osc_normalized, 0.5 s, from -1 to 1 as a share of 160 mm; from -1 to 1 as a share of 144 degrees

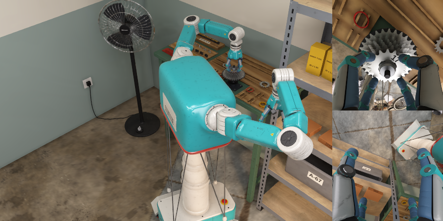R 254 -299 260, 0 0 -100, 0 100 0, 126, tips 0 -73 123, 72 0 123, 0 72 123, -72 0 123. L 374 304 127, 0 0 -100, 97 24 0, 57, tips 0 35 123, 38 0 124, 0 -35 123, -35 0 123. Base. Camera -471 -1231 1263, 20 74 -64, 95 -31 -7

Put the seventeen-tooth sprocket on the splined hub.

[0.000, 0.000, 0.000, 0.000, 0.000, 0.000, -1.00, 0.000, 0.000, 0.000, 0.000, 0.000, 0.000, 0.000, 0.000, 0.000, 0.000, 0.000, 0.000, 0.001, 0.004, -0.044, 0.000, 0.000, 0.000, 0.33, 0.000, 0.078, 0.022, 0.105, 0.000, 0.029, 0.000, -0.105, 0.028, -0.100, 0.000, 0.031, 0.000, 0.000, 0.000]
